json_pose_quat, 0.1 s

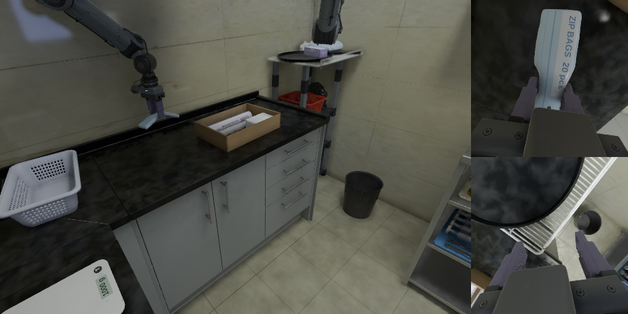R 592 -480 1164, 32 -7 -95, -16 -99 2, 76. L 220 409 970, 0 0 -100, -63 -77 0, 37. Base. Camera -830 155 1338, 86 -6 -51, -10 -99 -6
{"right": {"position": [0.592, -0.480, 1.164], "rotation": [0.025, 0.983, -0.079, 0.163], "gripper": 0.076}, "left": {"position": [0.220, 0.409, 0.970], "rotation": [0.001, 0.942, -0.337, 0.002], "gripper": 0.037}, "base": [0.000, 0.000, 0.000]}

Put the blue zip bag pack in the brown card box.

{"left": {"gripper": 0.036}, "base": [0.003, -0.056, 0.059]}
